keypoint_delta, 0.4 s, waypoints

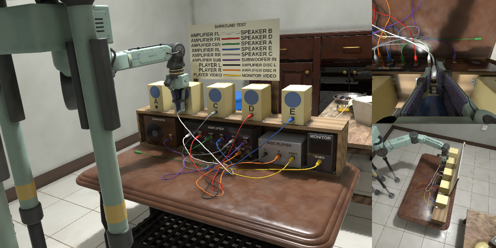R -50 340 1433, 3 100 3, -83 0 55, 11. Base. Camera 562, -2 28 96, 100 8 0

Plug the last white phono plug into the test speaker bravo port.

R505500507493500509511500497 B500500500
